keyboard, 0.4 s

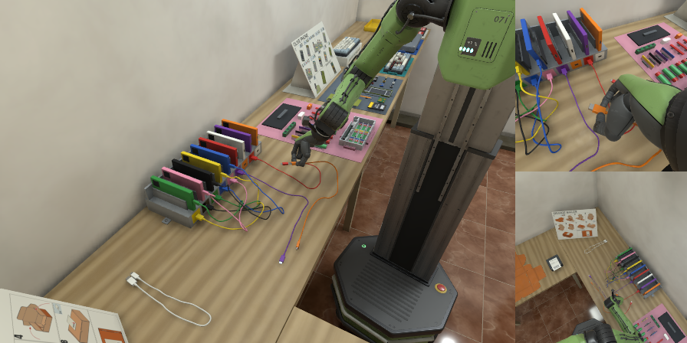R 112 688 876, -32 86 -41, -25 34 91, 4, tips 18 33 106, 18 59 109, 7 45 62, -10 44 55. Base. Camera 789, -2 63 78, 100 2 0

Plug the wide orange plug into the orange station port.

> a37 f32 w30 i9 e12 l5 x4 thumb 1 0 0 index 0 0 -1
